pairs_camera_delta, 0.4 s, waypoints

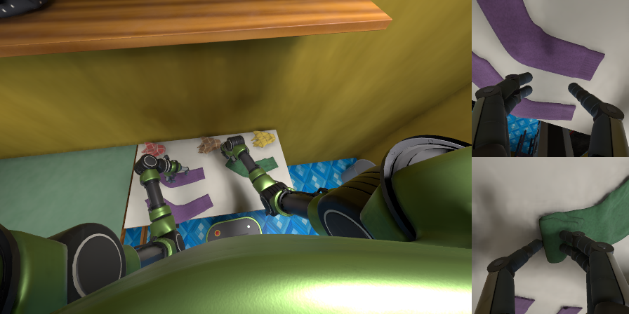R -36 14 1018, 10 52 85, 81 45 -37, 26, tips 0 -22 145, 12 22 146, -12 21 146. L -315 109 879, 0 46 89, 89 -40 20, 56, tips 0 37 145, 12 -36 146, -12 -36 146. Base. Head -11 63. Camera 945, 0 -45 -89

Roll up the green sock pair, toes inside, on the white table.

R: position x=+0 y=+2 z=+4 rotation rx=+0.1 ry=-0.1 rz=+0.0 grip=+4 thumb thumb_x=+0 thumb_y=-3 thumb_z=+1 index index_x=+0 index_y=+1 index_z=+1 middle middle_x=+0 middle_y=+2 middle_z=+1 | L: position x=+0 y=+0 z=+0 grip=+1 thumb thumb_x=+0 thumb_y=+1 thumb_z=+0 index index_x=+0 index_y=-1 index_z=+0 middle middle_x=+0 middle_y=+0 middle_z=+0 | base forward=+0 left=+0 turn_left=+0.0 | head pan=-0.1 tilt=+0.0
